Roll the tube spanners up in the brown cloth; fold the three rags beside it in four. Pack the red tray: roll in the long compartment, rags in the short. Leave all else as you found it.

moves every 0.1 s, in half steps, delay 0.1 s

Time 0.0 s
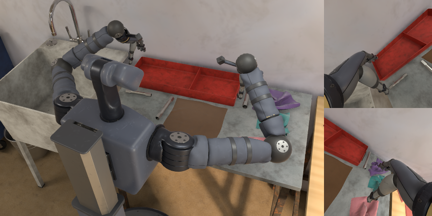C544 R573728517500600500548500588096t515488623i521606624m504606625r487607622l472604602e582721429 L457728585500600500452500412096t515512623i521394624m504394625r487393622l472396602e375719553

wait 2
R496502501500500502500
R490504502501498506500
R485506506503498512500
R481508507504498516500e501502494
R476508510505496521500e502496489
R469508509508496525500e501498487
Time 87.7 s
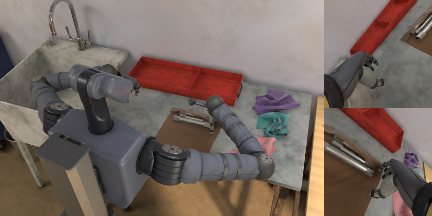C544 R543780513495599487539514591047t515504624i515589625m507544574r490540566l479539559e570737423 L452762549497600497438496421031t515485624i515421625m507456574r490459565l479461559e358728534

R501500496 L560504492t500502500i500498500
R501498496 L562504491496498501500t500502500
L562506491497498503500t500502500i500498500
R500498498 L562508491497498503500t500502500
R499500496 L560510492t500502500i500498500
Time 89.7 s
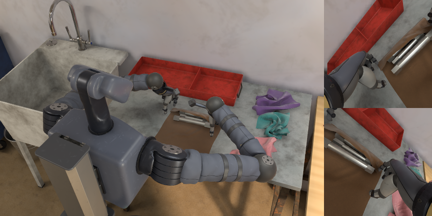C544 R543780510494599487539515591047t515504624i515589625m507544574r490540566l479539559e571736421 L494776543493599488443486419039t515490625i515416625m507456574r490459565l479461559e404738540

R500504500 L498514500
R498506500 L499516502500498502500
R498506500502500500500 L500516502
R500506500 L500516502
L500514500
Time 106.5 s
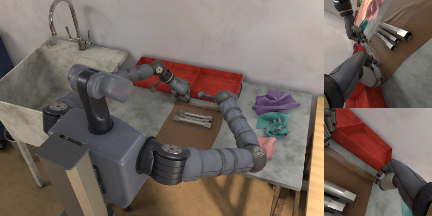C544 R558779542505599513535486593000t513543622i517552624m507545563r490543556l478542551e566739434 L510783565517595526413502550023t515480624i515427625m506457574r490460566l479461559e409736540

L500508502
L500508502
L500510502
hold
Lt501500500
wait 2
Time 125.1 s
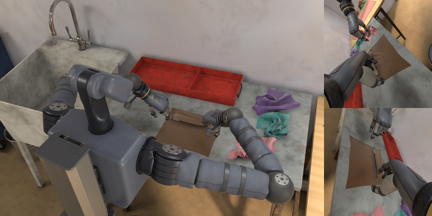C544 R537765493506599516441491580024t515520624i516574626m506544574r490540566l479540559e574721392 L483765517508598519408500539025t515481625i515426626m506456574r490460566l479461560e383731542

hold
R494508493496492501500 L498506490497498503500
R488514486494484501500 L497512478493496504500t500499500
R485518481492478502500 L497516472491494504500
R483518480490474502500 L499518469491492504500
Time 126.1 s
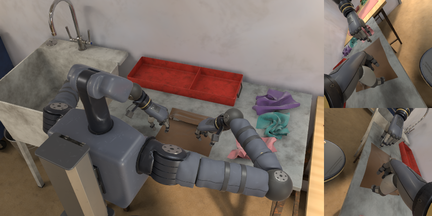C544 R530772484501600505417498556024t515520624i516574626m506544574r490540566l479540559e574722395 L482773504501600505405500530024t515480625i515426626m506456574r490460566l479461560e386737540

R486514483492482500500 L498514476492494502500
R491508490496488501500 L499508486
R497502497498496500500 L499502496498500500500
R500500500
L500500500
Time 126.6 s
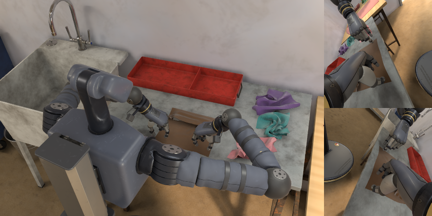C544 R527775481500600500411500546023t515520624i516574626m506544574r490540566l479540559e574724398 L482775499500600500404499527024t515480625i515427626m506456574r490460566l479461560e387740539

L500502500
R498508500 L500510498
R496518501 L500518498500498500500
R496524499500500498500 L501524498
R496526499 L502526500
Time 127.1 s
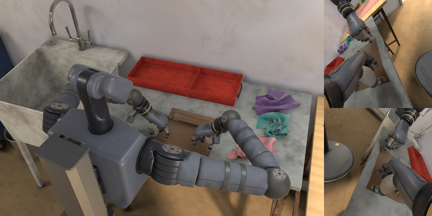C544 R527779481500600499412501547023t515520624i516574626m506544574r490540566l479540559e574726399 L482779499499600500404500526024t515480625i515427626m506456574r490460566l479461560e387742538

R496524499 L501524498500498500500
R496520499502498500500 L501520498
R498512499 L500512500
R498504500500500500500 L500504500
hold
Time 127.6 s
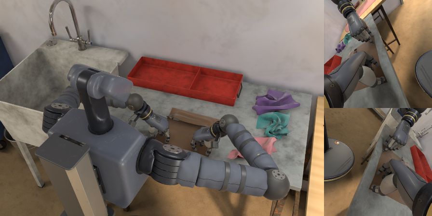C544 R526783481501600500411501546023t515520624i516574626m506544574r490540566l479540559e574727399 L482783499499600500403500525024t515480625i515427626m506456574r490460566l479461560e386744537

R500498500
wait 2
R500500500
R500504500 L500504500
R500506500 L500506500
R500506500 L498508500
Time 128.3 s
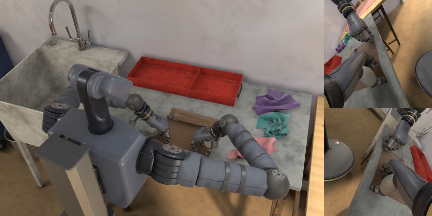C544 R526783481501600500411501546023t515520624i516573626m506544574r490540566l479540559e574727399 L482783499500600500403500525023t515480625i515427626m506456574r490460566l479461560e386744537

R500508500i499500500 L498510500
hold
R500506500t500502500i499499500 L500508500t500498500i500502500
Rt501508499i501492499m500500499r500500499 Lt501492499i501507499m500500499r500500499l500500499
R498506500t502517496i502484496m501500497r500500497l500500498 L502508500t501484497i502515497m500500497r500500497l500500497
R497506503t503527492i504474492 L504508499t502475493i503525493l501500497
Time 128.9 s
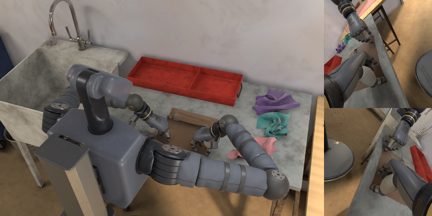C544 R526783481501600500411500546018t515524624i515571625m506544573r490540566l479540559e574727399 L482783499500600500403500525019t515477624i515429625m506456574r490460565l478461559e387744537

Rt503529490i504471489m500500497r500500497l500500497 Lt502471489i504530489m500500497r500500497
R498504500t502519493i503481493m500500497r500500497 L504504499t502479492m500500497r500500497l501499498
R496502501t501513495i502488495m500500497r500500497l501501498 L504502499t501486495i502513495m500500497l501500498
R494504501t501511496i501489496m500500497r500500497l501501498 L504504499t502487496i502512496m500500497r500500497l500500498
R497506503t501512495i499488495m500500497r500500497l500501498 L504506499t503483493i503515494m500500497l500500498
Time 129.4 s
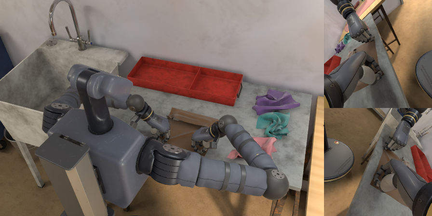C544 R525784482501600500411501546000t517543620i521552621m506544568r490540561l479540555e574728400 L483784498500600500403500525000t515461621i517447621m506456569r490460561l479460555e388745537

R497508503t501512496m500500497l500500498 L504508499m500500497r500499497l500500498
R497510503t501516493i500485493m500500497r500501497l500500498 L506508499t502481492i502517492m500500497l500499498
R496508501t501516494i500486494m500500497l500501498 Lt502480492m500500497r500499498l500499498
R496508501t502520491i501482491m500501498 L504506501t504478490i499519490m500499498r500499498
R497508503t503522490i502480490r499501499l500501499 L505508503t506477490i503521489l500499499
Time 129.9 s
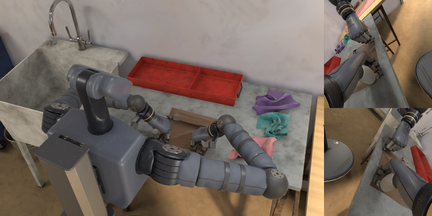C544 R524784482501600500411501546000t515542621i518551622m506544564r490541557l479541552e574728401 L484784498500600500403500526000t512459621i518448622m506456564r490459557l478459552e389745537

R495508505t503523489i504479489 L507508502t507476490i504522489m500499499r500499499l500499499
Rt503524489r500502499 L507506502t507476489r499498499
R497508503 Lt508475489i504522488
R499506502t504525488i504479488 Lt508474488i504523487
Ri504478488
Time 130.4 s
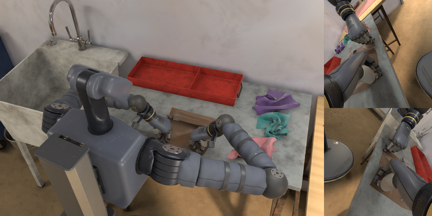C544 R523784483501600500411501546000t515542621i518550622m506545563r490543556l478542551e574729402 L485784498500600500403500526000t510459621i517449622m506455563r490457556l478458551e390745537

Li504523487
Rr499500500
hold
Ri504477487 Li504524487
Rt504526487
hold
Rt504522490i503481490 Lt508473487
R502508500t503516494i502486494m500500499 L500508502t509473487
R504508499t503514495i501488495
R506508499t503507498i501494498m500500502r500499502l500499501 Li505524486
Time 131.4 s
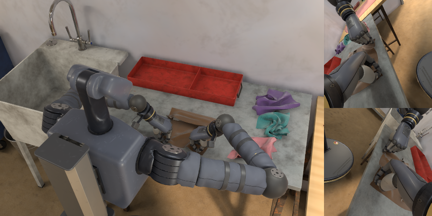C544 R523784483501600500411501546000t514542622i517550623m507545563r490543556l478542551e574729402 L485784498500600500403500526000t510459622i518449623m506455563r489457556l478458551e390745537

R508508498t502496501i499506501m500499505r500499504l501498506
R510508498t501490502i498511502m500499510r500498508l501498507
R509508496t501488502i498512502m500499506
Rt501484502i498515502r500499505l500499504
R506508499t500483502i498516502m500500502l500500502
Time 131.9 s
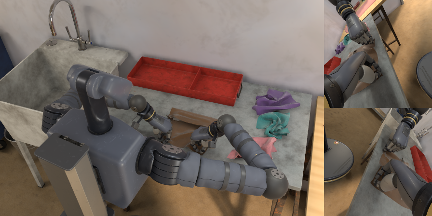C544 R524783482501600500411501546001t515535623i516558624m507544571r490540564l479539559e574728400 L485784498500600500403500526000t510459622i517449623m506455563r489457556l478458551e390745537

R508508498t500483502i498518502r500500502l500500501
R508508498t500481502i498519502m500500502
R508508498t500482501i498518501m500500502
R508510498t500482500i499519500
R506510499i499516500
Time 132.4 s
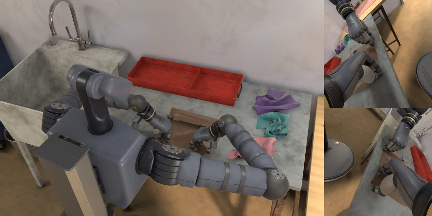C544 R526783481501600500411501546030t515514624i515574624m507543574r490540566l478539560e574728399 L485784497500600500403500526000t510459622i517449623m506455563r489457556l478458551e390745537

R504508499t500495500i500513501
Rt500514499i501494500m500500499r500500499l501500499
Rt501529496i502478497m500500497r500500497l501500497
Rt502538491i504466492
Rt503531491i504469491m500500497r500500497
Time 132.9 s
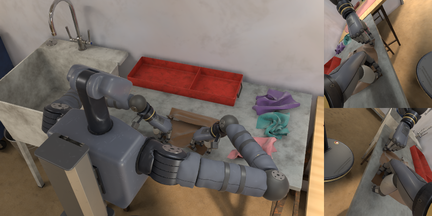C544 R526783481500600500411500546012t516529622i516568624m507544572r490540564l479539558e574728399 L485784498500600500403500526000t510459622i517449623m506455563r489457556l478458551e390745537

R502504500t501514496i502486496m500500497r500500497l501500497
R502500500498498499500t500502501i500498501m500500497
R502496500495498495500t499495503i499505503m500500497r500500497
R502496500t499491504i498509503m500500497r500501497l500500498
Ri498507502m500500497l500501498
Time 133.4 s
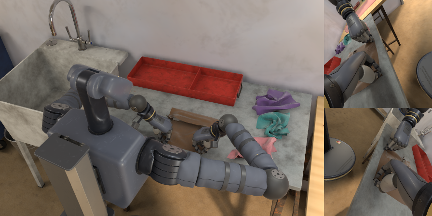C544 R526783481503600498411503545000t516539621i517557623m507544568r490540560l479539554e574728400 L486784498500600500403500526000t509458622i517449623m506455563r489457556l478458551e390745537

Rt500496502m499500500r500501500l500501500
Ri500502501m499500503r500500503l500500502
Rm500500505r500500504l500499504
Rr500500504
R500502500500500498500t500499500m500500503l500500502
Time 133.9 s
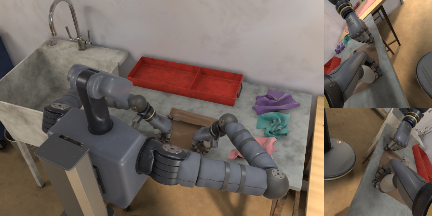C544 R526783481503600498411504545005t515533624i516562624m507543570r490541563l479539557e574727400 L486784498500600500403500526000t509458622i517449623m506455563r489457556l478458551e390745537

Rm500500502r500500502l500500501
R500506500500500500500
R500508502m500500501l501500501
R502510501i499502501
R502512500m500500501
hold
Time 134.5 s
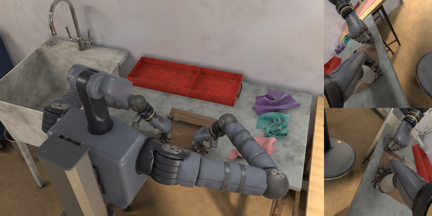C544 R526783481503600498411503545005t515532624i516560624m507543572r490541565l479539558e574728400 L486784498500600500403500526000t509458622i517449623m506455563r489457556l478458551e390745537

R504510499
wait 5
Rr500500501
R504508501t500499500m500500501l500500501
R504508501500500500500t500505500i500499501
R502508501500502502500
Ri500498501
R504508499t500504500i500497500
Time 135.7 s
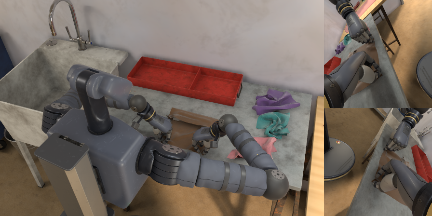C544 R526783481502600499411502546002t515535624i516559625m507543574r490541565l479539559e574728399 L486784498500600500403500526000t509458622i517449623m506455563r489457556l478458551e390745537

R504506499t500504500i501496500
Rt500504500i501495500
Rt500504500
Rt499504500i500495500
R504508499t500505500i501495500
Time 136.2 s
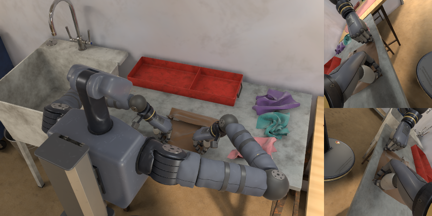C544 R526783481502600499411502546000t515540625i516555626m507543574r490541565l479539559e574727399 L486784498500600500403500526000t509458622i517449623m506455563r489457556l478458551e390745537

Rt500506499
Rt500507499i500499499
Rt501513495i502486495
Rt503525489i505473488m500500497r500500497l500500498
Rt505536480i508463479 L500506502
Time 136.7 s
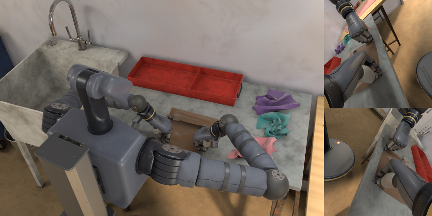C544 R526783481502600499411502546000t515541625i517553626m507543574r490541565l479539559e574727399 L486784498500600500403500526000t509458622i517449623m506455563r489457556l478458551e390745537

R502502501i507465480m500500497l501500497 L500500502
R502494500500498502500t504536481m500500497r500500497 L499492502
R502484501m500500497l501501498 L499482504500502500500
R500476502502498501500m500500497r500500497l500500498 L499474502
R500474502502498501500m500500497r500500497l500500498 L497470505500502500500
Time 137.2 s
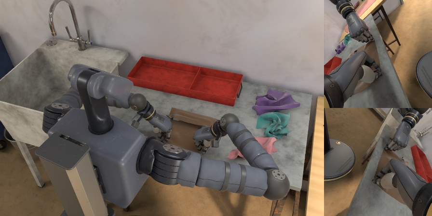C544 R527782481501600499411502545000t516541625i517552626m507543569r490541561l479540556e574727399 L485782498499600500403500526000t509458622i517449623m506455563r489457556l478458551e390744538

R503474503m500500497l500500498 L498472507500502500500
R506474507m500500497r500501497l500501498 L500472508500504500500
R506474509500498500500l500501498 L500472508
R506474509m500501498r499501498 L500474510500502500500
R506474509r499501499l500501499 L501474512500502500500
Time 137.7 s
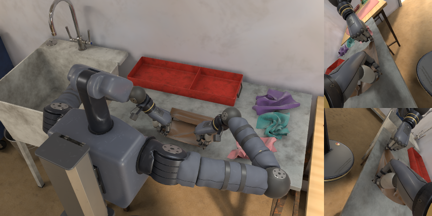C544 R528774482501600500410501544000t516541625i517552626m507543564r491541557l479541552e574725400 L485774500500600500404500528000t509458622i517449623m506455563r489457556l478458551e391740539

R506476509m500501499 L501478514500502500500
R507482511m500501499r500502499l500501499 L501482512500502502500
R506490507500498500500 L500488508
hold
R502500500500500500500 Li505525486
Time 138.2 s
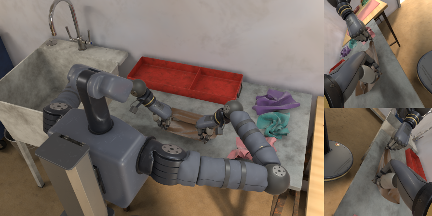C544 R529769485500600500410500543000t516541625i517552626m507545563r490543556l478542551e575725402 L486768503499600500405499530000t509458622i517449623m506455563r489457556l478458551e391736541

hold
R500500498
Lt509473487
hold
hold
Li505526485
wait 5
R503490505 L501490506500502500500
R505480513 L505480511
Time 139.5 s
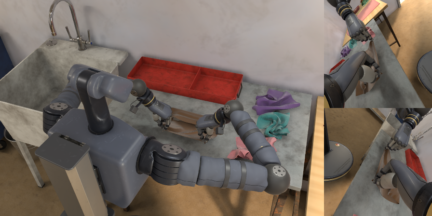C544 R529768485500600500410500543000t516540625i517552626m507545563r490543556l478542551e575725402 L486768503499600500405499530000t509457622i517449624m506455563r489457556l478458551e391736541

R506474517500498500500 L506474515500502498500
R509472518 L507472519500504498500
R510470522500498500500 L507472521500504500500
R508470525 L510472522500504500500
R510472526500498500500 L510472524500504500500
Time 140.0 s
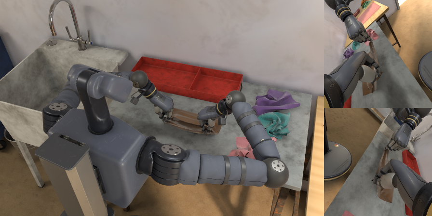C544 R532760491500600500409500542000t516540625i517552626m507545563r490543556l478542551e575724409 L488760509500600500406500534000t509457622i517449624m506455563r489457556l478458551e393732542

R511474528 L511474528
R512476532500498500500 L512476532500502500500
R512480534 L512478532500504500500
R515480537500498498500e497488540 L515480536500504500500
R516482539 L516482539500504500500
